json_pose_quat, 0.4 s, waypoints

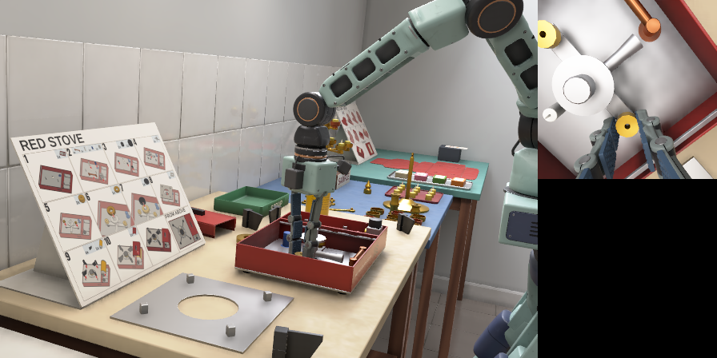R 459 268 879, -1 1 -100, -91 41 1, 24. Base. Camera 110 1331 1236, 37 -91 -19, -92 -39 8
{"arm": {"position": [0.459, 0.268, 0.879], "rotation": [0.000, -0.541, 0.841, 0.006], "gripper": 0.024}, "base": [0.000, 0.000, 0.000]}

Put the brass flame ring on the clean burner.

{"arm": {"rotation": [0.000, -0.537, 0.843, 0.006], "gripper": 0.075}}
